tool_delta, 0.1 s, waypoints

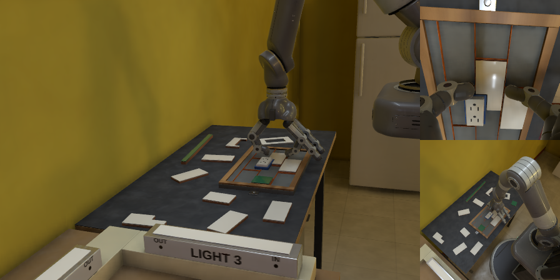R 183 433 1257, 1 100 0, 93 -1 -36, 45, tips 0 -36 157, 30 124 157, 0 33 160, -30 124 157. Base. Camera 462, -1 29 96, 100 5 0

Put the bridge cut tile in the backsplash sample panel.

R515484470499501499489t500509501i500500500m500495500r500501500 B500500500
